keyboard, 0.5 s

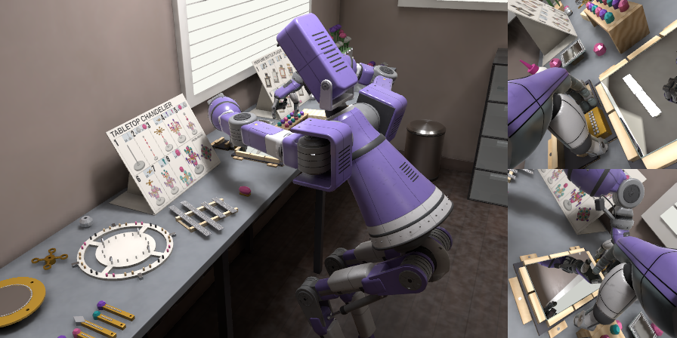R 102 673 1821, 0 100 0, -99 0 -15, 46, tips 15 5 125, 15 89 125, 6 44 74, -10 40 66. L -93 799 1857, -2 100 2, -46 1 -89, 54, tips 14 -12 125, 23 -81 126, 7 -80 125, -10 -40 61. Base. Camera 827, -1 45 89, 100 3 0

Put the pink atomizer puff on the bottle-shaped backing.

L> a3 r18 ring 0 0 3
